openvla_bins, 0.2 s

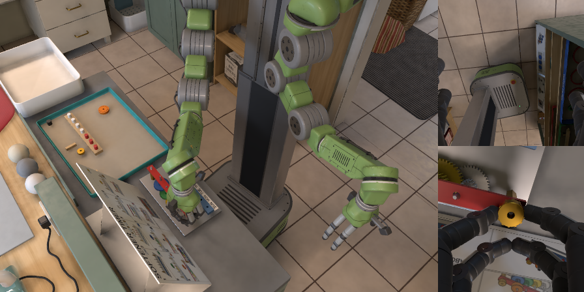R -102 210 1181, -2 63 78, 81 46 -35, 20, tips 18 -17 146, 18 18 146, -18 7 143, -18 -7 142. L 376 239 1123, -2 63 78, -86 38 -34, 126, tips 18 74 147, 18 -74 147, -18 -74 147, -18 74 147. Base. Camera 1135, 2 -63 -77

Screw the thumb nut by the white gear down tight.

124 124 131 126 184 197 11 128 128 128 128 128 128 128 128 128 128 128 128 128 128 128 128 128 128 255 128 128 128 128 128 128 128 128 128 128 128 128 128 128 128
